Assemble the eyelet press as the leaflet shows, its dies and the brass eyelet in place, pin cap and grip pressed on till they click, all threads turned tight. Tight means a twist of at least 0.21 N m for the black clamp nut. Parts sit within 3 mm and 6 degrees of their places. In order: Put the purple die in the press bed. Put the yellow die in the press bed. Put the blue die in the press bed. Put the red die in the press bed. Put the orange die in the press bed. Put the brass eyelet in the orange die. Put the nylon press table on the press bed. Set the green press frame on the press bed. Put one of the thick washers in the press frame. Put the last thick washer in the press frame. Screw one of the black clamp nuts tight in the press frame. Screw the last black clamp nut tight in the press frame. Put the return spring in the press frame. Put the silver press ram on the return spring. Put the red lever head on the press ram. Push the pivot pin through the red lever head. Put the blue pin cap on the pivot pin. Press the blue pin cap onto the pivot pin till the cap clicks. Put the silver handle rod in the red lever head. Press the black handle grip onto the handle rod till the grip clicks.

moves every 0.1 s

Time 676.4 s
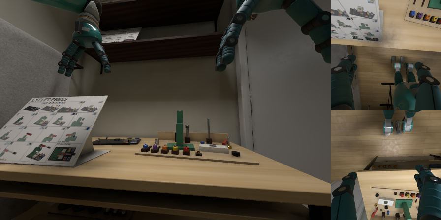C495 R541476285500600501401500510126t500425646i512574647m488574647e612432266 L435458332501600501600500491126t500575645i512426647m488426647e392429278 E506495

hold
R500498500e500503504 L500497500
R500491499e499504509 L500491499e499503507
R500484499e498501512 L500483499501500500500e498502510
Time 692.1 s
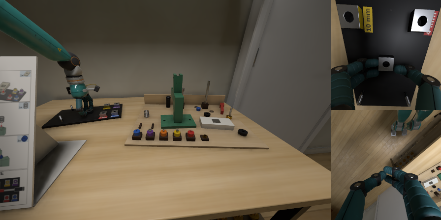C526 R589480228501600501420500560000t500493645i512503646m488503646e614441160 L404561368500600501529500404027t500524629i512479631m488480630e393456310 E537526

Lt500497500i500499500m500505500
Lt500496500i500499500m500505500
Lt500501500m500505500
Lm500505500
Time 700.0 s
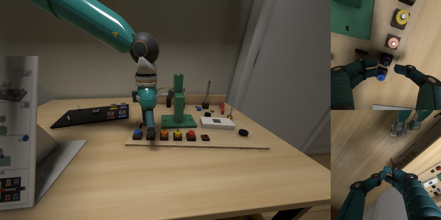C526 R589480228501600501420500560000t500493645i512503646m488503646e614441160 L487553324500600500522500403031t500525629i512477630m488477631e422458325 E537526

L502514500
L501511500
L500507500
L500503500
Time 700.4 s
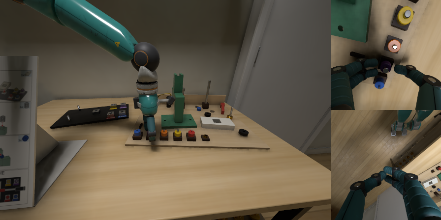C526 R589480228501600501420500560000t500493645i512503646m488503646e614441160 L488558324501600500523500403031t500525629i512477630m488477631e424461325 E537526

hold
hold
Lt500495500i500504500m500505500
Lt500494500i500505500
Lm500505500
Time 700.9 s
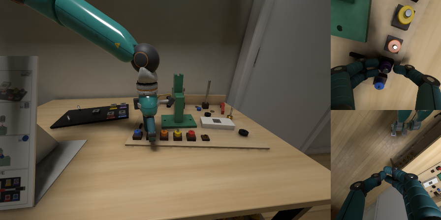C526 R589480228501600501420500560000t500493645i512503646m488503646e614441160 L488558324501600500523500403025t500521629i512479630m488480631e424461325 E537526

Lt500497500i500505500m500505500
Lt500498500i500505500m500505500
Lt500498500i500505500m500505500
Lt500497500i500505500m500505500
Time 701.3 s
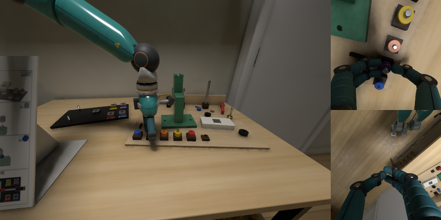C526 R589480228501600501420500560000t500493645i512503646m488503646e614441160 L488558324501600500523500403016t500518630i512485630m488485631e424461325 E537526

Lt500501500i500500501m500502500
Lt500499499i500501499m500502499
L500501500t500496497i500503498m500503497
Lt500494496i500505497m500504497
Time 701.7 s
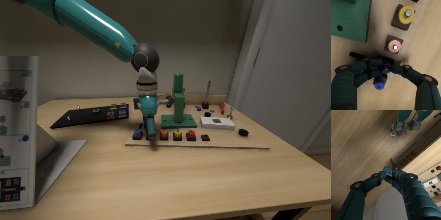C526 R589480228501600501420500560000t500493645i512503646m488503646e614441160 L488558324501600500523500403014t500518629i512486630m488487630e424461325 E537526

Lt500496498i500502498m500502498
Lt500496499i500504499m500504499
hold
hold
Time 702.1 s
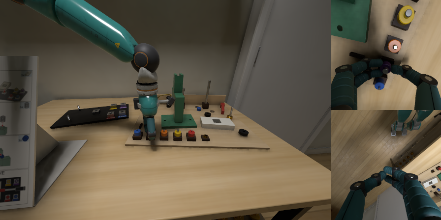C526 R589480228501600501420500560000t500493645i512503646m488503646e614441160 L488558324501600500523500403014t500517629i512486631m488487631e424461325 E537526

L500493501i500505498m500504498
L500485502t500495498
L499473503500499500500m500505497
L496466506500497500500i500505497
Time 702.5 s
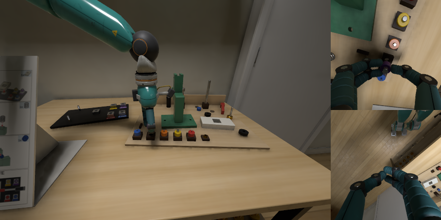C526 R589480228501600501420500560000t500493645i512503646m488503646e614441160 L487550325501600500524500403013t500517629i512486631m488487631e421458324 E537526

L487475519500491500500i500506497e484483493
L477490531500485501500
L473498537500482501500
L473500539500481500500
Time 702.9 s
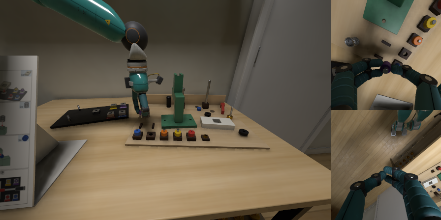C526 R589480228501600501420500560000t500493645i512503646m488503646e614441160 L478545338500600500545500411013t500517629i512486631m488487631e414453321 E537526

L472501539501481500500
L472500538501482500500
L473500537501482500500
L473501538501482500500
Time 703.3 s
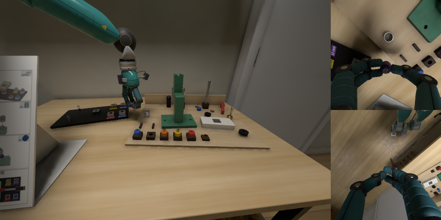C526 R589480228501600501420500560000t500493645i512503646m488503646e614441160 L466545354501600501568500427013t500517629i512486631m488487631e409453319 E537526

L473501539500481500500
L473500539500481500500e502501501
L473500538501482501500
L473500538501482501500
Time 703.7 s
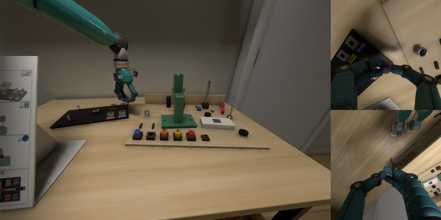C526 R589480228501600501420500560000t500493645i512503646m488503646e614441160 L454545371500600501586500448013t500517629i512486631m488487631e409455319 E537526

L473501538501482500500
L473502537501482500500
L475506534501483500500
L479511529501486500500
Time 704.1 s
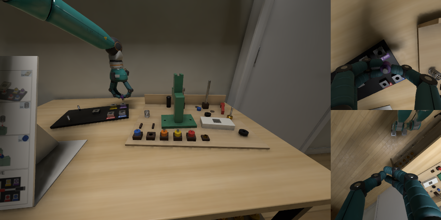C526 R589480228501600501420500560000t500493645i512503646m488503646e614441160 L443547386501600501596500472013t500517629i512486631m488487631e413460322 E537526

L487514518500492500500
L495513507500497500500
L499508502501499501500
hold
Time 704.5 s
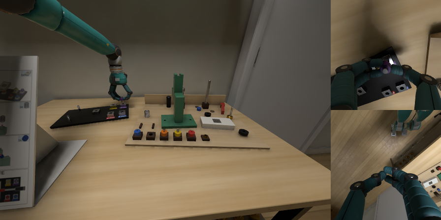C526 R589480228501600501420500560000t500493645i512503646m488503646e614441160 L440552390500600501597500477013t500517629i512486631m488487631e417465323 E537526

hold
hold
hold
L501502499500500501500i500507496m500506497
L502504499500500504500
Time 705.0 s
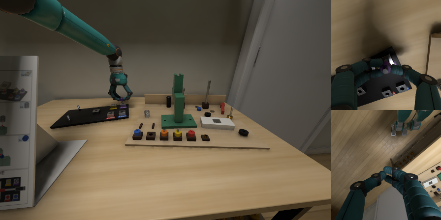C526 R589480228501600501420500560000t500493645i512503646m488503646e614441160 L440552390499600502597502477013t500517629i512486631m488487631e417465324 E537526

L502505500500500505500
L501505500
L500505500
L500506500
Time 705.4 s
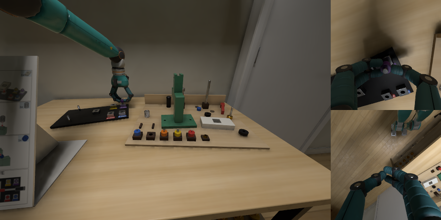C526 R589480228501600501420500560000t500493645i512503646m488503646e614441160 L441555390495600502597505477013t500517629i512486631m488487631e420467324 E537526

L500506500
L500506500
L500505500
L500505500
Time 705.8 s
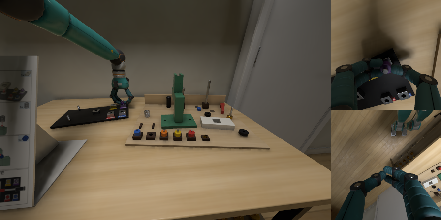C526 R589480228501600501420500560000t500493645i512503646m488503646e614441160 L441557390495600502597505477013t500517629i512486630m488487631e420468324 E537526

L500504500
L500500500
hold
hold
